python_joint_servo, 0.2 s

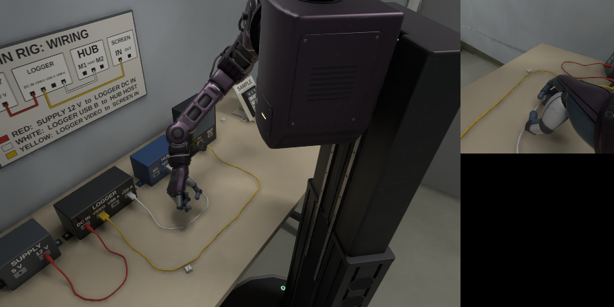R joints 5 54 -49 98 93 -44 -37, 255 -147 53, -46 26 -85, 59 81 -7, 16, tips 14 20 90, 14 59 92, 5 37 62, -8 34 56, -18 33 50. Torso joints 836. Base. Camera 242 471 730, -11 -77 -63, -99 14 0
arm.servo_j([0.079, 0.939, -0.863, 1.703, 1.628, -0.769, -0.637])
arm.gripper.move(0.016)
arm.move_thumb(0.014, 0.020, 0.090)
arm.move_index(0.014, 0.059, 0.092)
arm.move_middle(0.005, 0.037, 0.062)
arm.move_ring(-0.008, 0.034, 0.056)
arm.move_little(-0.018, 0.033, 0.050)
torso.move(0.836)
base.move(0.000, 0.000, 0.000)

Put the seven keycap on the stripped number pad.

arm.servo_j([0.268, 0.763, -0.966, 1.618, 1.541, -0.996, -0.695])
arm.move_thumb(0.014, 0.019, 0.091)
arm.move_index(0.014, 0.060, 0.092)
arm.move_ring(-0.009, 0.034, 0.056)
